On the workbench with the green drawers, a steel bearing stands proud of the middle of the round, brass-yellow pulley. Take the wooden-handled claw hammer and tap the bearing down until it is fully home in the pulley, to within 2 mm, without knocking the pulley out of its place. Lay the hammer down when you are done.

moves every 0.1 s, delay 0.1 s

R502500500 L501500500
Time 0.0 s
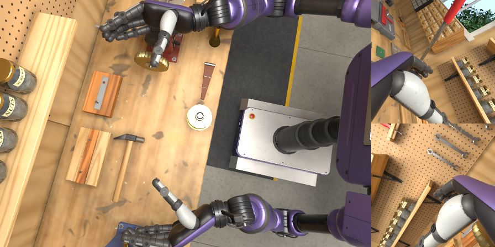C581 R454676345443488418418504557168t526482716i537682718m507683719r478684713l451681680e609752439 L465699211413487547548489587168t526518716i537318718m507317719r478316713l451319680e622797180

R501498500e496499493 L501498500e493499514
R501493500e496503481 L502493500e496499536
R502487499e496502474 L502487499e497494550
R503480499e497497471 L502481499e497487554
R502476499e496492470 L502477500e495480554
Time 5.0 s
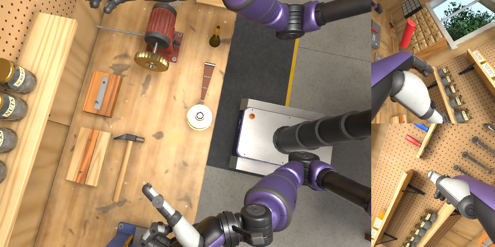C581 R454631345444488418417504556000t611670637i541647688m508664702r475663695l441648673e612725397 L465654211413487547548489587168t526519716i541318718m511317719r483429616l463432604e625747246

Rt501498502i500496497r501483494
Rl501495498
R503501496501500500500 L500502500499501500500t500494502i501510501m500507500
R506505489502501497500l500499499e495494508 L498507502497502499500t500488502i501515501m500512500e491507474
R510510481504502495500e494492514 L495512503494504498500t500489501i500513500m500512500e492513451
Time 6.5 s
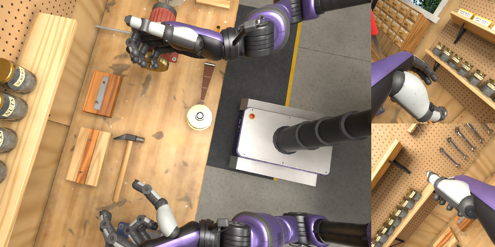C581 R469656313428510431432512572000t613667639i541641684m508647694r477637685l445620659e609719408 L453677221427525564568515572092t526480718i542364719m511360719r483429616l463432604e619751185

R515554475489500508500e544543474 L492518507484507493500t500490500i500505500m500512500
R515554480487498509500e549540477 L493516507485507493500t500490500i500505500m500505500
R515556486488495506500e546532488 L494518507485507493500t500490500m500505500
R516555488490491503500e541524495 L493516506485508493500t500500499i500502500m500502500
R515554492493488499500e529514510 L493517506484508493500t501492499i499506499m500508499r500500497l500500497
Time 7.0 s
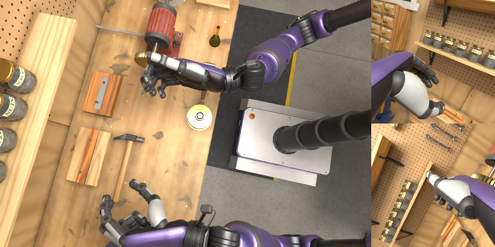C581 R475680300429488430429516569000t613667639i541641684m508647694r477637685l445620659e632741396 L449688225440551561579524557063t526464718i541377719m511375719r483429616l463432604e609742166

R515553494495486496500e513501530 L493516506485508493500t500496500i500501500m500501500r499500500l501500500
R514546495498485494500e496488545 L493517506485508493500t500497500r500500501l500500501
R513540496502486492500e487481547 L493517505485508493500t500499500
R510531496504487492500e480476545 L492518504486508493500t500499500i500499500
R509525497504489493500e475472544 L491519504486508493500
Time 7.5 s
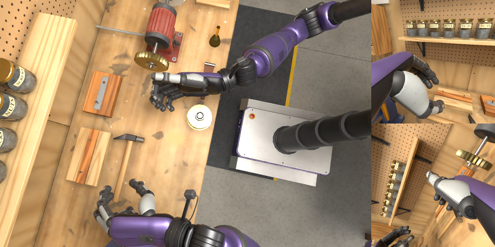C581 R484707294449486415415526546000t613667639i541641684m508647694r477637685l445620659e643743409 L445701228458576549590526536056t527459717i541378719m511377719r483429616l462432605e596729153

R506519499504491495500 L491521504486509494500l501500500
R505515499504493496500 L490521504486509494500
R504508499 L490523503487509494500
R503504500502498499500 L488524503487509494500
L488527503488509494500
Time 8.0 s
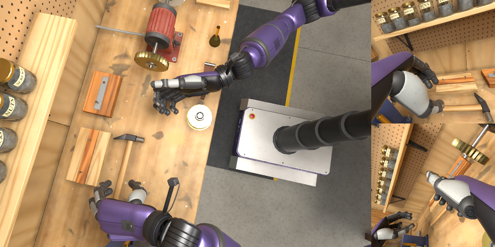C581 R487715293459492409412531537000t613667639i541641684m508647694r477637685l445620659e638735423 L441714229477592532597519514055t527459717i541378719m511377719r483429616l463432605e583717150

L487527503488510495500
L486529502488510495500
L485530500488510496500
R501500499 L485532499489510496500
L484534497489510497500
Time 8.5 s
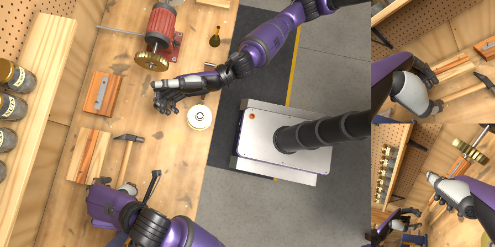C581 R487715293459493409412531537000t613667639i541641684m508647694r477637685l445620659e637734424 L434729228493599514599508493055t527459717i541378719m511377719r483429616l463432605e570707154

L483535490491508498500
L484535481495505500500
L487531476498502502500
L491525477
L495519482
